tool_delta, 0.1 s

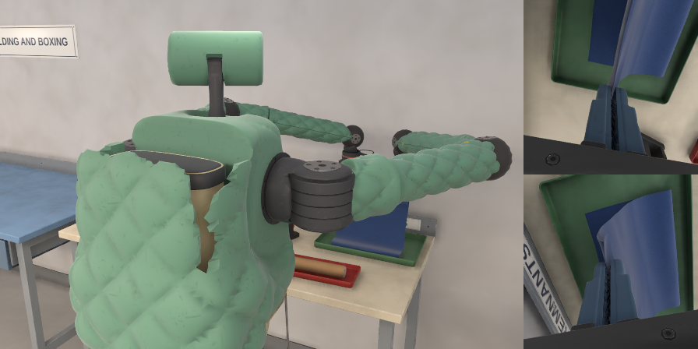R 514 594 1719, 0 100 -1, -46 -1 -89, 3. L 340 593 1806, 0 100 0, -45 -1 -89, 3. Base. Camera 799, 0 28 96, 100 1 0

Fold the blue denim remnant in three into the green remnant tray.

R499469530501500500503 L500469530501500500503 B500500500
